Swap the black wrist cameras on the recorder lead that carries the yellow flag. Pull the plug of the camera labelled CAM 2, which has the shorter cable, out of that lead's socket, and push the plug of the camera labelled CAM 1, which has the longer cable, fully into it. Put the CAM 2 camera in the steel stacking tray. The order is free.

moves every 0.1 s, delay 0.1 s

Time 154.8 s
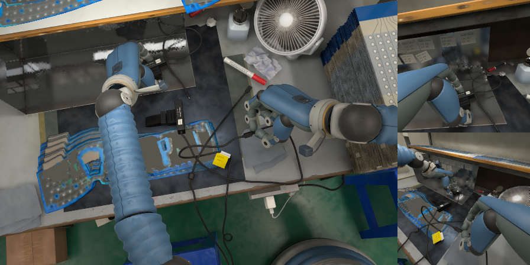C577 R541744310469592474456510589000t527562677i533586680m511572601r481570590e687668276 L466762364534592520541504409043t526473698i527381700m511428601r482431590e489678219

Lt500503500i500498500
L503501498t500504500i500497500
Lt500507500i500493500m500501505r500502505
Lt499506500m500502511r500502508
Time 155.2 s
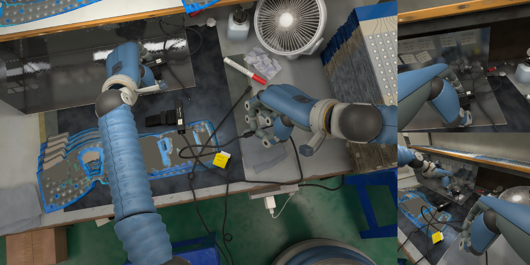C577 R541744310469592474456510589000t527562677i533586680m511572601r481570590e687668276 L466762364534592520541505409046t527475698i527378700m511428601r482431590e489678219

Lt499504500i500497500m500503512r500502508
Lm500500510r500501509
L504500497t498501500m500499507r500502507
R499492498 L501494495m500499505r500502506
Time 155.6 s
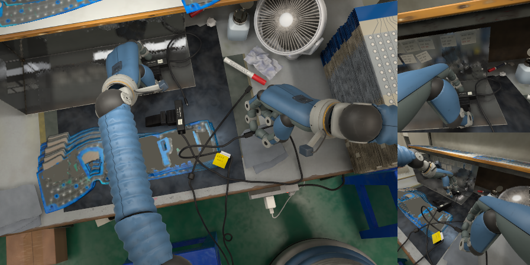C577 R541744310469592474456510589000t527562677i533586680m511572601r481570590e687668276 L466762365534592520541505409050t527478698i527373700m511431615r482434602e489678219

R496484498 L498483492t498500500i500501500
R492474497 L495470487t499490500i500509500m500500502r500500502
R490468497r500499500 L496457481503501501500t500488500i500512500
R489467496 L503455474504501501500t501488500i501512500
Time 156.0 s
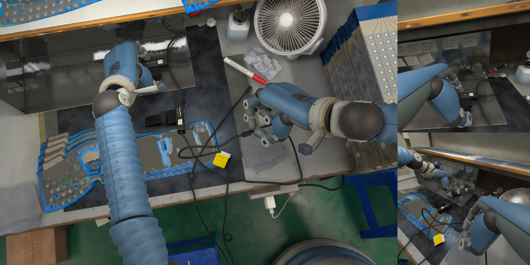C577 R539739310469591474456511589000t527562677i533586680m511572601r481570590e685666275 L465758363534592521541505409043t526473698i527378700m511430620r482435606e487675217

R488471498t504512495i502488494 L513459469506501501500t500490500i501512500
R486475498t505515493i503486492 L521463465506501501500t500490500i501512500e476475456
R482478500t505517492i503484491 L527463461508502501500t500489500i500505500e474481448
R477478500t505516492 L531460456508503501500t500495500i500505500e473489442
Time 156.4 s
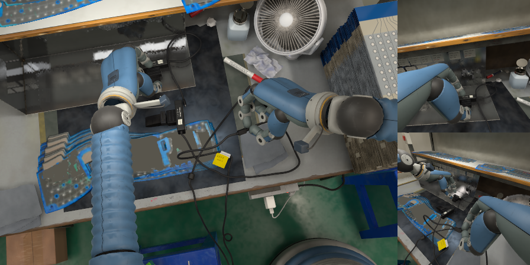C577 R535730310470592474456511589000t527562677i534586680m511572601r481569590e681662273 L468745353532591528541513410022t526460698i528393700m511430620r482435607e478662202

R473480500t503512494i501488493m500500499r500501499 L533457453509503501500t500496500i500503500e474495440
R472482500t504513494i502487493 L535457452509503501500t500499499m500500499e475506439
R475485501t505515493i503485491m500499500 L534457453509503501500t500499500m499500500e478512442
R478488501t505518491i504483489m500500501r500499501 L535458454508503501500t501497499i501504499m500500499r500500499
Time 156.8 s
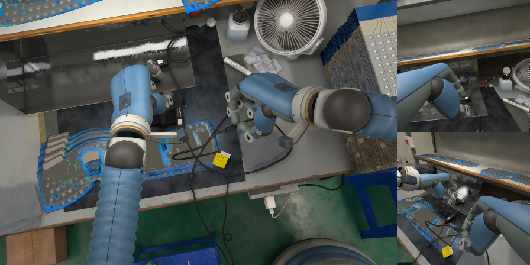C577 R525724310470592473456512589000t527562677i533586680m511572600r481570589e668662268 L479730337530587540538528412015t526454698i528397700m511430619r482435607e468656173

R485492501t505520490i504480488 L535457454508503500500t501492499i501509498m500500496r500500496
R493495500t505521489i503479487 L535459452509503501500t500499500i500499500m500500501r500501500
L535462451509503502500m500500502r500500501
Ri502480487 L536465451510504503500i499495501
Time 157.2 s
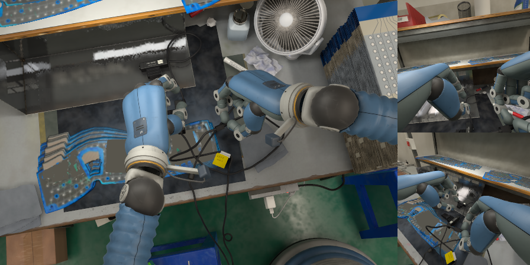C577 R520722311470592474456511589000t526563677i533587680m511572601r481569590e663662266 L489715322529581551537540416011t527451697i529399700m511430619r482436606e462665152

Rt505516492i503483490m500500499r500501499 L538475455508504501500
Rt505512494i502487492m500501498r500501498 L537487460508504501500
Rt505510495i502489493 L534503466507504501500
Rt505510495m500499500r501500500 L532514471507504500500
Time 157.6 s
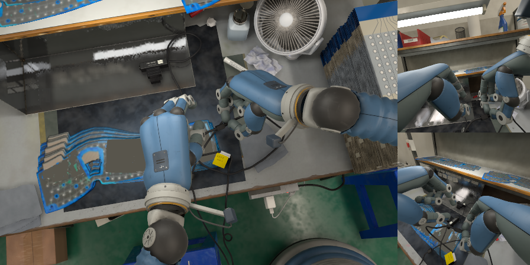C577 R521722311469592474456510589000t526563677i533587680m511573600r481570589e663662266 L500708309528576558534549420013t526453698i528397700m511430620r482435606e460676140

Ri502489494m500499501r500500501 L529519476506504500500
L525519480505503500500
L517514487
L509507493
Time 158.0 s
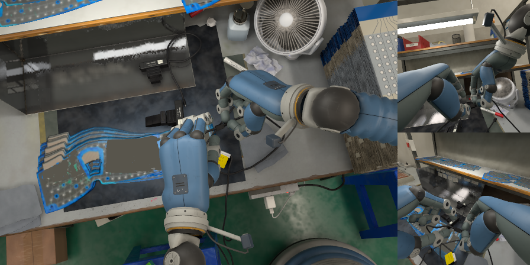C577 R520722311469592474456510589000t527562677i533586680m511572600r481570589e663662266 L509713301528572564531556423013t526453698i528397700m511430620r482435606e460687132

hold
hold
hold
hold
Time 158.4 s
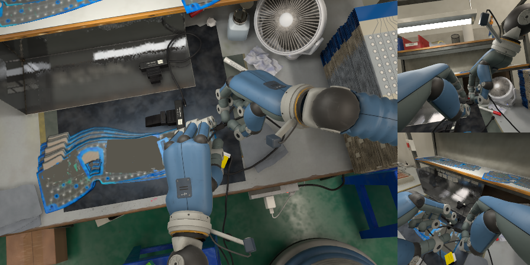C577 R520722311469592474456510589000t527562677i533586680m511572600r481570589e663662266 L510714301529572563531556423013t526453698i528397700m511430620r482435606e460689130

hold
hold
L501498499
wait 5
Re491506496 Le499493503
hold
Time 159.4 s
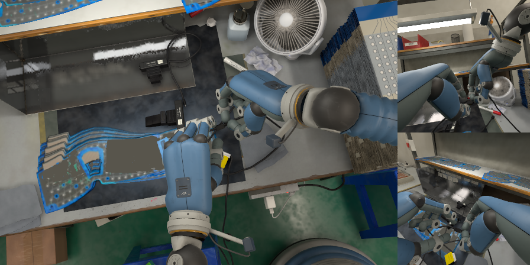C577 R520722311469592474456510589000t527562677i533586680m511572600r481570589e663662266 L510714301529572563531555423013t526453698i528397700m511430620r482435606e460689131

hold
hold
hold
hold
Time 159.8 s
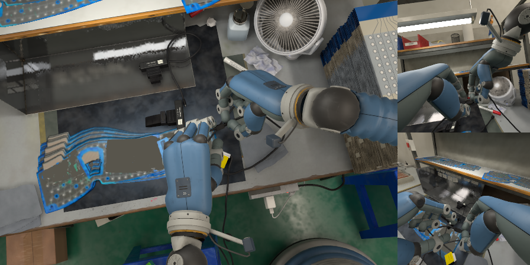C577 R520722311469592474456510589000t527562677i533586680m511572600r481570589e663662266 L510715301529572563531555423013t526453698i528397700m511430620r482435606e460688130

hold
hold
Le499496504
hold
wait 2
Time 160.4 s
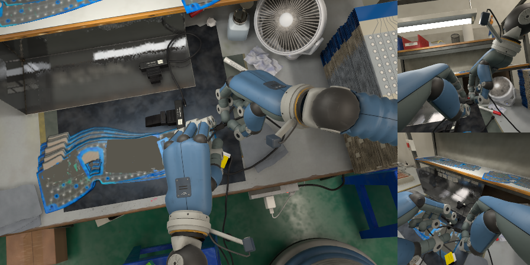C577 R520722311469592474456510589000t527562677i533586680m511572600r481570589e663662266 L510714301529572563531556423013t526453698i528397700m511430620r482435606e460687130

hold
Le499498504
Le499498504
Le499498504
Le499497504
Le499497504
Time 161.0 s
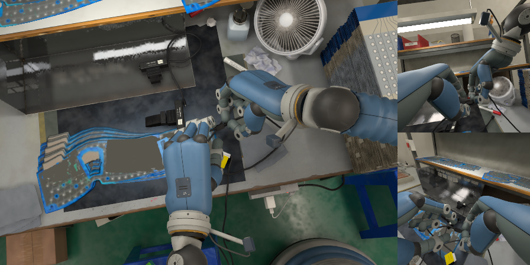C577 R520722311469592474456510589000t527562677i533586680m511572600r481570589e663662266 L510715301529572563531555423013t526453698i528397700m511430620r482435606e460688130

Le499497504
Le499498504
Le499498504
Le499498504
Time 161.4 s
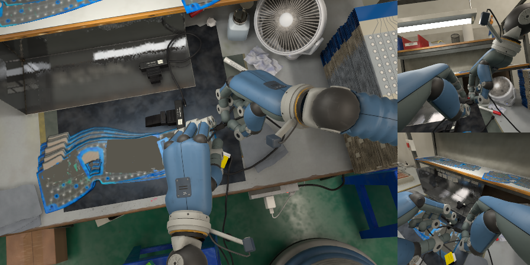C577 R520722311469592474456510589000t527562677i533586680m511572600r481570589e663662266 L510714301529572563531555423013t526453698i528397700m511430620r482435606e460687130

Le499497504
Le499497504
Le499498504
Le499498504
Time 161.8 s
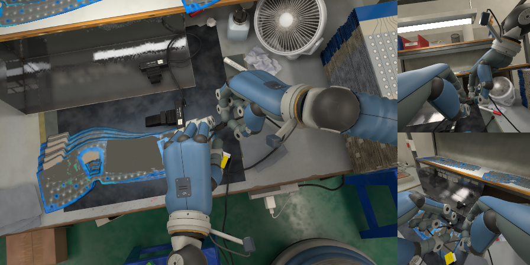C577 R520722311469592474456510589000t527562677i533586680m511572600r481570589e663662266 L510714301529572563531555423013t526453698i528397700m511430620r482435606e460687130

Le499498504
Le499498504
Le499498504
Le499498504
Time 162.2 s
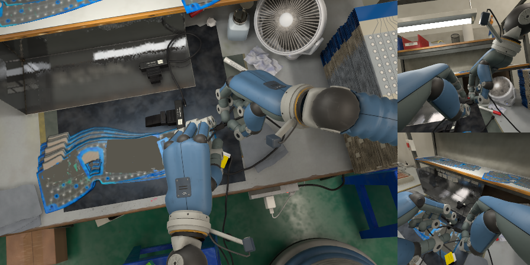C577 R520722311469592474456510589000t527562677i533586680m511572600r481570589e663662266 L510714301529572563531555423013t526453698i528397700m511430620r482435606e460687130

Le499498504
Le499498504
Le499498504
Le499498504
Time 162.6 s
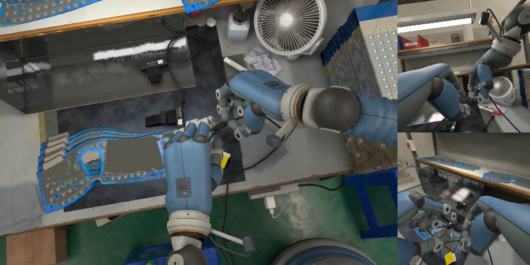C577 R520722311469592474456510589000t527562677i533586680m511572600r481570589e663662266 L510715301529572563531555423013t526453698i528397700m511430620r482435606e460687130

Le499498504
Le499498504
Le499498504
Le499498504
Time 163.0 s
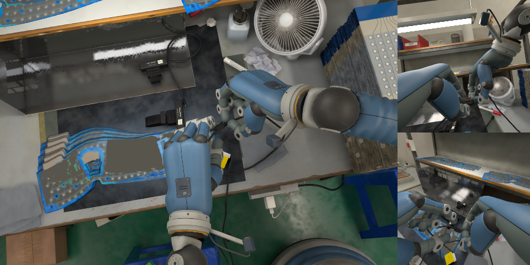C577 R520722311469592474456510589000t527562677i533586680m511572600r481570589e663662266 L510714301529572563531555423013t526453698i528397700m511430620r482435606e460687130

Le499498504
Le499498504
L502500500501498499500t500497500i500502500m500500499e499498505
L503505503502495497500t501487497i502512497m500500496r500500497e499497508
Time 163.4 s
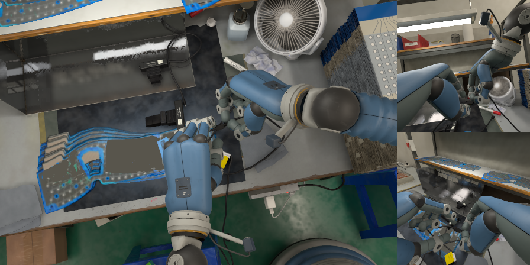C577 R520722311469592474456510589000t527562677i533586680m511572600r481570589e663662266 L510714301529572563531555423013t526453698i528397700m511430620r482435606e460687131

L505508505502493496500t500495499i500504499m500500499r500501500e499496512
L506508506502493496500t501487497i502512497m500500497r500500497e499495515
Re491506496 L506505506502494496500t500502501i500498501m500500502r500500501e499509514
Re491505496 L505506506501495497500t501493498i501507498m500500498r500499498e499517514
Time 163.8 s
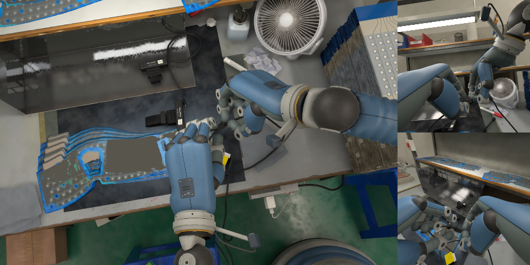C577 R520722311469592474456510589000t527562677i533586680m511572600r481570589e663662266 L511717303528569567539556427000t527441696i530408698m511430617r482436604e460686134

Re491505496 L504507508t499509502i498492502m500500503r500500503e500525515
Re491505497 L504508509t499508502e500529514
hold
L503506507
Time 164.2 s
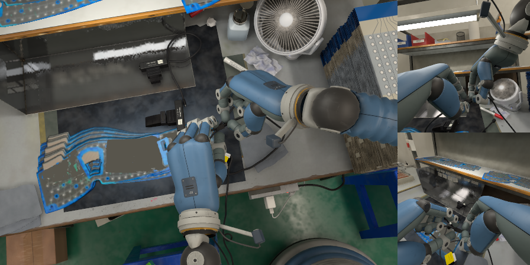C577 R520722311469592474456510589000t527562677i533586680m511572600r481570589e663662266 L512718304527569567541555427004t527447697i529403699m511430619r482435606e460686135

Lt500499500
Lt500494500i500503500
Lt500495500
Lt500496500
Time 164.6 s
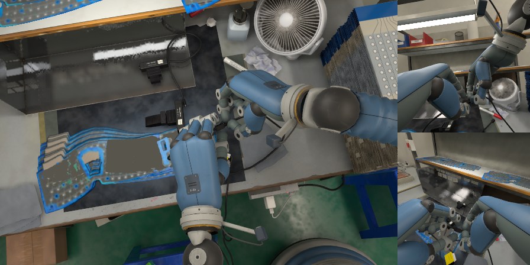C577 R520722311469592474456510589000t527562677i533586680m511572600r481570589e663662266 L513718305527569567540555427006t526448698i529401700m511430620r482435607e460686137

Lt500496500i500503500
Lt500501500i500503500
Li500503500
Rt504513494i503487493m500500501r500499501 Li500504500
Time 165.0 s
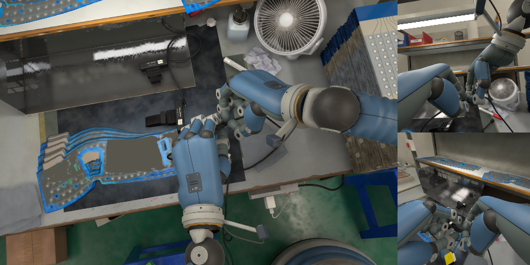C577 R520722311469592474457510589000t527562677i533586680m511572600r481570589e663662266 L514719306527569567540555427001t526444698i529405700m511430620r482435607e460689138

Rt503511495i502489494 Li500504500
Li500504500
Rt503511495 Li500504500
Lt500499500i500501500
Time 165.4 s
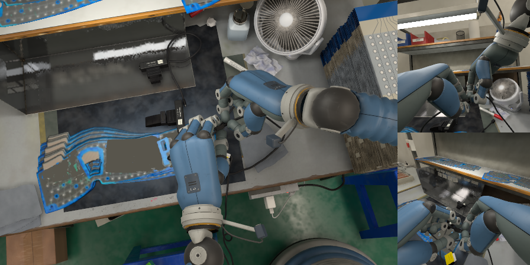C577 R520722311469592474456510589000t527562677i533586680m511572601r481569590e663662266 L513720306527568568542555428001t526446698i530409700m511430620r482435607e460691137

Lt501486496i502512495m500500497r500500497
Lt503474491i504523490m500501495r500500495
Lt504468488i506530487m500501495r500500495
Lm500500495r500500495
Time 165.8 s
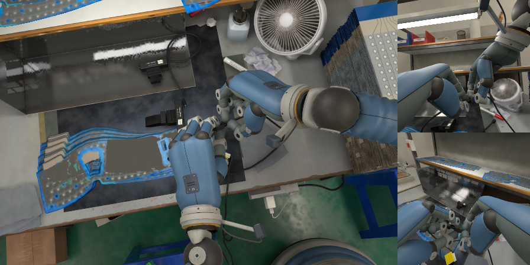C577 R520722311469592474456510589000t527562677i533586680m511572601r481569590e663662266 L512720306527568568543555428000t526444697i530411699m511430617r482435604e460692137

Lm500500495r500500495
Lm500500495r500499495
Lm500500495r500499496
Lm500500495r500499496
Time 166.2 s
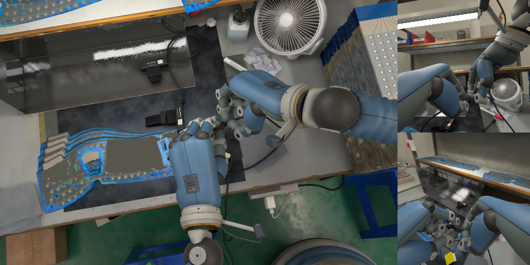C577 R520722311469592474456510589000t527562677i533586680m511572601r481569590e663662266 L512720306527568568543555428000t526443697i530412699m511431611r482435597e460692137

Lm500500495r500499496
Lm500500495r500499496
hold
R502498498501503498500 Lm500498497r500498498
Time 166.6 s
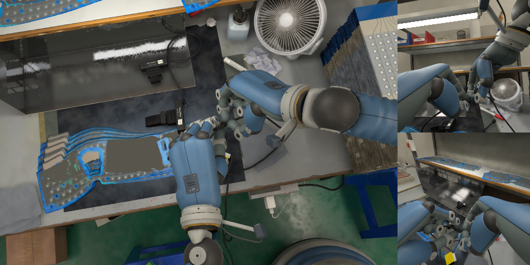C577 R520722311469592474456510589000t527562677i533586680m511572601r481569590e663662266 L512720306527568568543555428000t526443697i530411699m511430604r482433592e460692137

R501497497502508495500
R500496496502510494500
R498496495502507495500t504512494i502488493
R496497495t505514493i503486492
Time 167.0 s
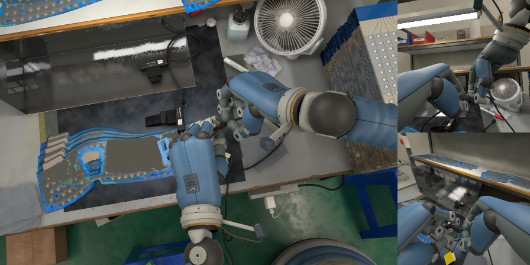C577 R520722310471593477463511592000t527562677i533586680m511572601r481569590e661659264 L512720306527568568543555428000t526442697i530411699m511428601r482432590e460692137

R495497496t505516492i503484491
R495497496t505518491i504483489
R494497495500500500500t505520490i504481488
R495497494t505521489i503479487
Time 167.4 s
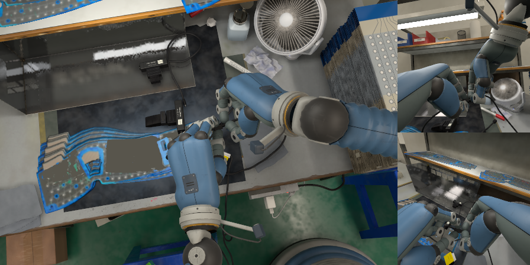C577 R519722310473594479466511593000t527562677i534586680m511572601r481569590e657658261 L511720306526568568543555428000t525442697i530411699m511428601r482432590e460692137

Lt508472490
R499497496
R502498498
R505498499
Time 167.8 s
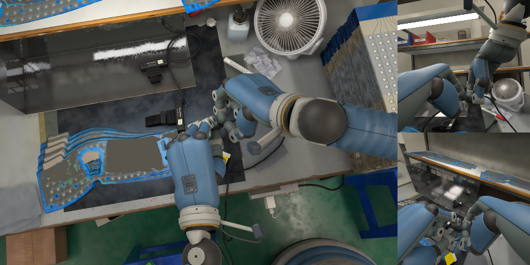C577 R519722310473594479466511594000t527563677i536586680m511572601r481569590e656658261 L511720306526568568543555429000t523441696i530411699m511428601r482432590e460691137

R507498500
R507498500
hold
hold
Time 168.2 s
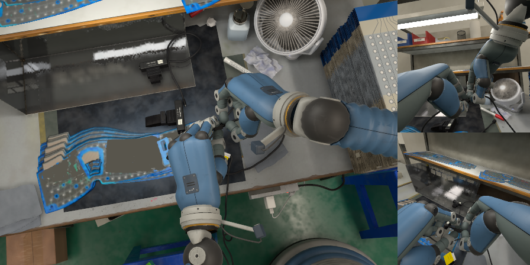C577 R520722310472594479466511593000t527563677i536586680m511572601r481569590e658658262 L512720306527568568543555428000t524442696i530411699m511428601r482432590e460692137

Rt505517492i501483490m500500499r500501499
Rt504513493i500487492m500501498r500501498
Rt504511495i500489494
Rt505513493i502487492m500500499r501500500 Lt508472490
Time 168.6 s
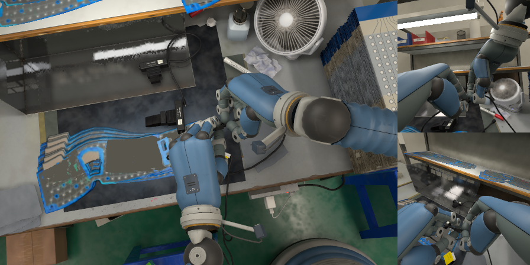C577 R520722310473594479466511593000t527562677i533586680m511573600r481570589e658658262 L512720306527568568543555428000t525442697i531411699m511428601r482432590e460692137

Rt506515492i503485491m500499501r500500501
Rt506517491i504483490
Rt506519490i504482489
Rt503514493i501487492
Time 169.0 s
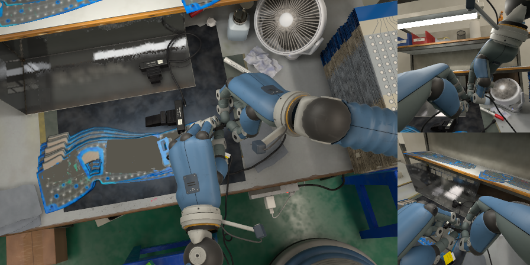C577 R520722310473594479466511593000t529562677i537586680m511572600r481570589e658658262 L512720306527568568543555428000t525442697i531411699m511428601r482432590e460692137

Rt499504498i497495497
Rt498498500i497501500
Rt500497500i499502499
Rt500496500i499504500
